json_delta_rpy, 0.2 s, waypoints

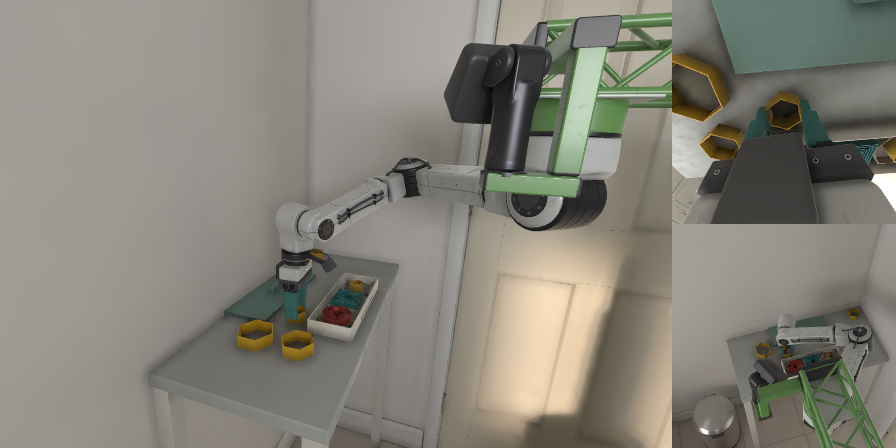R 819 -23 28, 0 0 -100, 7 -100 0, 46. Camera 509 640 434, 30 -92 -25, -95 -32 4

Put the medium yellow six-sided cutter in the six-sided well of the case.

{"arm": {"position": {"x": 0.2, "y": 0.0, "z": 26.6}, "grip": 0.45}}
